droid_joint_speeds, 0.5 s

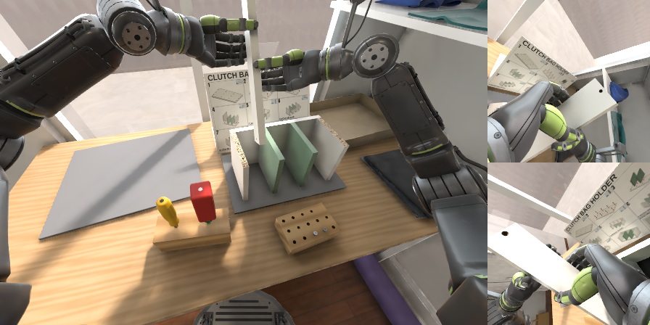R joints 69 35 -39 98 91 -60 99, 534 -28 372, -14 99 -5, 87 10 -48, 60, tips 16 3 124, 20 77 125, 4 77 125, -12 76 122, -27 84 111. L joints 97 39 -70 99 80 -42 133, 561 -8 428, 13 -99 0, -86 -11 50, 68, tips 15 -1 125, 20 -84 125, 4 -84 125, -12 -83 122, -27 -89 109. Torso joints 358. Base. Head 0 47. Camera 103 0 526, 68 0 -74, 0 -100 0

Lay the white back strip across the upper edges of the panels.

[0.00, 0.00, 0.00, 0.00, 0.00, 0.00, 0.00, 0.53, 0.000, 0.000, 0.000, 0.000, 0.000, 0.000, 0.000, 0.000, 0.000, 0.000, 0.000, 0.000, 0.000, 0.000, 0.000, -0.01, 0.05, 0.02, 0.02, 0.05, 0.00, -0.05, 0.07, 0.000, 0.008, -0.002, 0.002, -0.027, -0.001, 0.000, -0.023, 0.001, 0.000, -0.027, 0.000, -0.001, -0.013, -0.005, 0.000, 0.000, 0.000, 0.000, 0.00, 0.00]
